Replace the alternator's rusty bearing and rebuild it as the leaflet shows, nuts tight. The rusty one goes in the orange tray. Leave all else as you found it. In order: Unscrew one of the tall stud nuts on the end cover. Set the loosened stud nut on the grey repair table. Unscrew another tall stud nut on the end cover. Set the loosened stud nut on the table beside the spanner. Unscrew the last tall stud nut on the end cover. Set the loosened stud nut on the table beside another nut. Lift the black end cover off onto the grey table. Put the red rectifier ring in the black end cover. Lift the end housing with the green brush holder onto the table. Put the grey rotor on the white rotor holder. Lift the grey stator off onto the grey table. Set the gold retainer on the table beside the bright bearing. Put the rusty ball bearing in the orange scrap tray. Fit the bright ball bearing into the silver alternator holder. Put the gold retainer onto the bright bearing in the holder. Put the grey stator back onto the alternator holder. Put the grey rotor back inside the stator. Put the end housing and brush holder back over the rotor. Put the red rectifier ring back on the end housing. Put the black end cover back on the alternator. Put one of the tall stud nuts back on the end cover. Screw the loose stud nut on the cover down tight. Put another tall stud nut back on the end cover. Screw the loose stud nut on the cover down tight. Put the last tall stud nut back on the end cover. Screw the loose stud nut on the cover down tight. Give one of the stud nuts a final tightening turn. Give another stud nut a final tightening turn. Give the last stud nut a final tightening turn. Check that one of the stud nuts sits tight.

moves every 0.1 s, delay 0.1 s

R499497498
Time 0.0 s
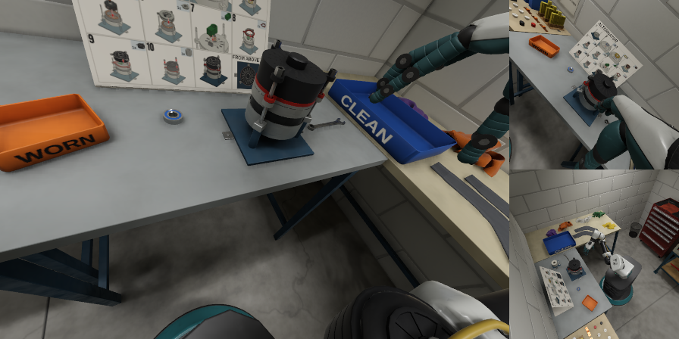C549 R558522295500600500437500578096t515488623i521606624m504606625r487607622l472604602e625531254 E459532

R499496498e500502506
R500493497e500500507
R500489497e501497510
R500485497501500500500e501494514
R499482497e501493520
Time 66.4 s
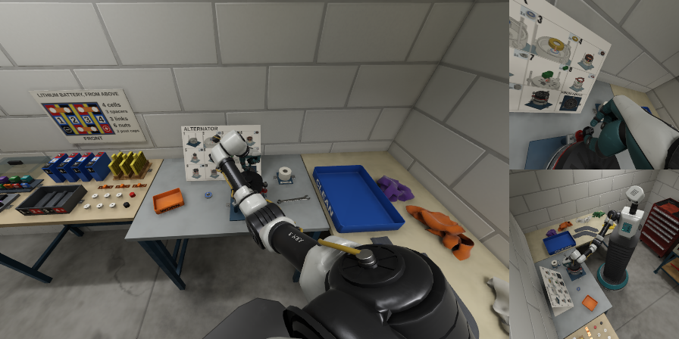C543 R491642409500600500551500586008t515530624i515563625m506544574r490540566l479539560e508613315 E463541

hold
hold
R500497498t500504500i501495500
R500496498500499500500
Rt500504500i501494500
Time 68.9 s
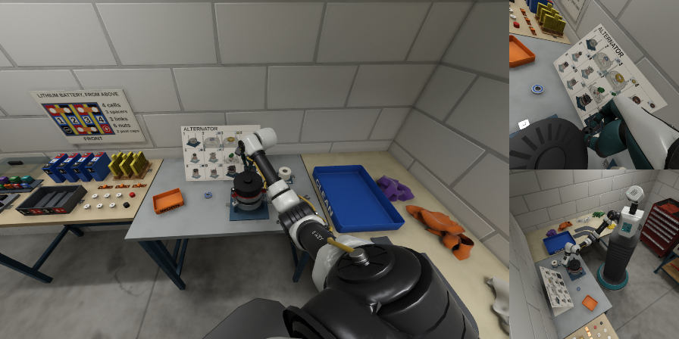C543 R491641409500600500462500592006t516531624i515560626m507544567r490540559l478540554e527617316 E463541

R500499498500560499500i500502500m500500502r500500502l501500502
R500499498500561499500t499500500m500499505l500500503
R500498498500560499500t499501500i500501500m500500505r500500505l501499504
R499498498500553499500t499505500i500495500m499500506r500501505l500500504
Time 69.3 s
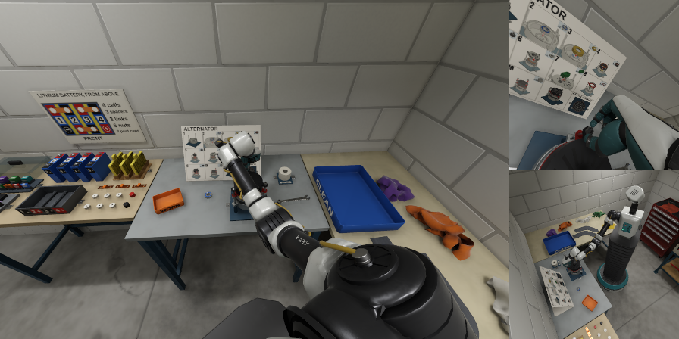C543 R491642409499600500543501590006t515531624i516562626m507543571r490540562l478539556e510615314 E463541

R499497498500541498500
R500498498500520499500t500500499i501494500l500500502
R500498498500496499500t501504499i501496499
R501498498500472500500t501509497i501491496m500500498r500500499l501500499
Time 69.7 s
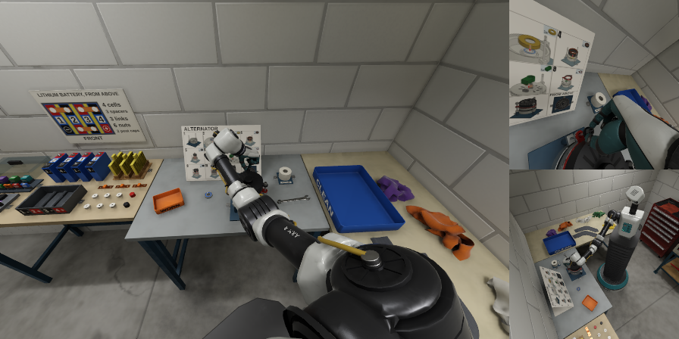C543 R492641409501600500569500572003t515532624i516558626m506544575r490541566l479539560e504609317 E463541

R500498498499454500500t502516496i502487495m500500497r500500497l501500497
R500498499500444500500t501516495i502486495
R499498499500440500500t501515495m500500497r500500497l501500497
R499498499500440500500t501514495m500500497r500500497
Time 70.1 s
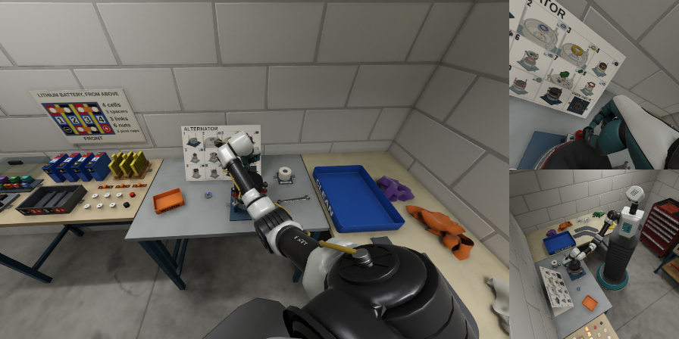C543 R491642409501600499505500600001t516535624i516558626m506544572r490540563l479539557e518618314 E463541

R499498500500440501500m500500497l500500498
R499498499500441501500m500500497r499500497l500500498
R499497499500444501500
R499497499499447501500m500500497r500501497l500501498
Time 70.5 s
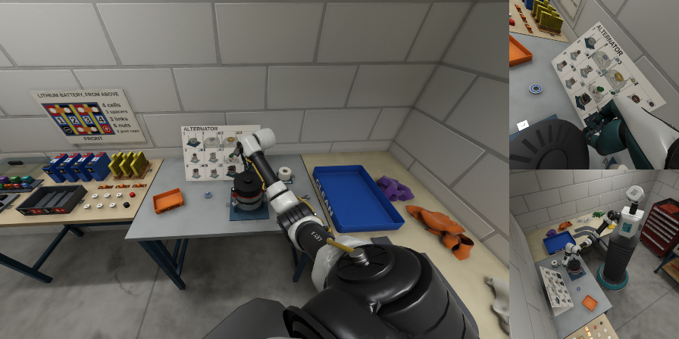C543 R490642409502600500431501572001t516534624i516557626m506544568r490540559l479539554e531614320 E463541

R499498499499450501500
R500497499500462501500t500509497i501491497r500500499l500500499
R500497499500495501500t500502499i500498499m500500501r500499501l500499501
R500498499500527501500t500499500i500502500
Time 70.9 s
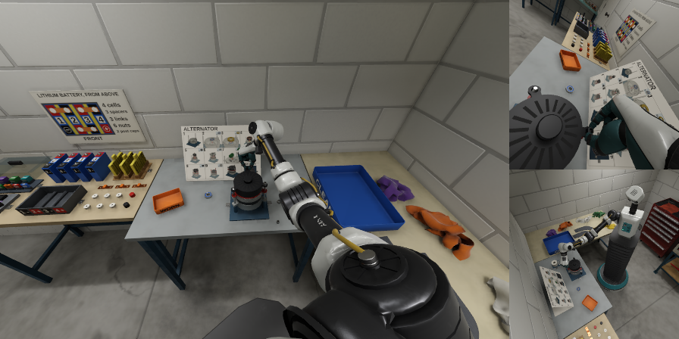C543 R491642409501600500406501535003t516533624i516557625m506544566r490540558l479540553e531605326 E463541

R501498498500545500500t499497500i499504500
R500498497500550500500
R500498498501555500500t500498500i500502500
R499498499501559500500t500501500i500501500
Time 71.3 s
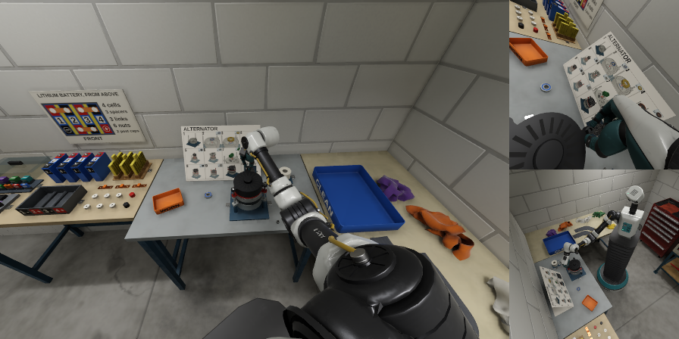C543 R491642409501600499449501586007t515530624i515561626m506545568r490540559l478539554e529616317 E463541

R499498499500559500500t500501500
R499499498500559499500i500502500m500500502r500500503l501500502
R500499498500561499500r500500504l501500503
R500498498500560499500t499505500i500495500m500499506r500500507l500500506
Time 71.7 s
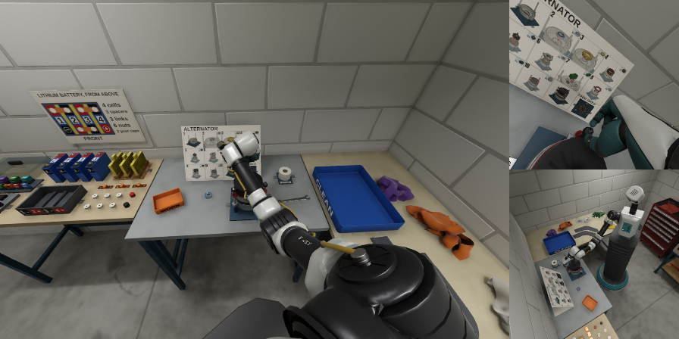C543 R491642409500600499529501596007t515531624i516562625m506545569r491540561l479539555e513616314 E463541

R500497498500550499500t500505500i500495500l500500504
R500497498500537499500t501500500i500494500
R500498498500513499500t501503499i500497499
R500498498500490499500t501509497i501492497m500500499r500501498l500500499
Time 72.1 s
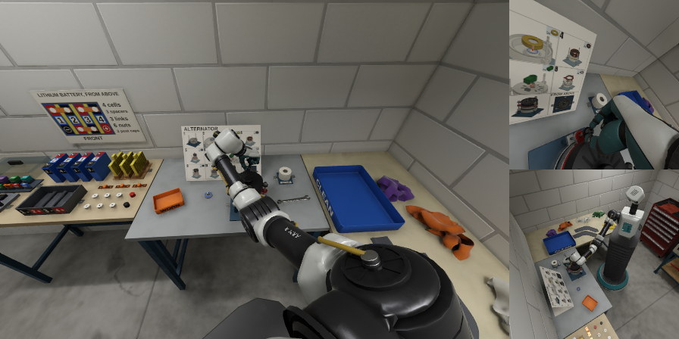C543 R492641409500600500572500570004t515532625i516558626m506544574r490540566l479539559e503608317 E463541

R500499498499466500500t501515496i502488495m500500497r500500497l501500497
R500498499499450500500t501516495i503486495
R500498499500441500500m500500497r500500497l501501497
R500498499500440500500t500514495m500500497r500500497l500500497
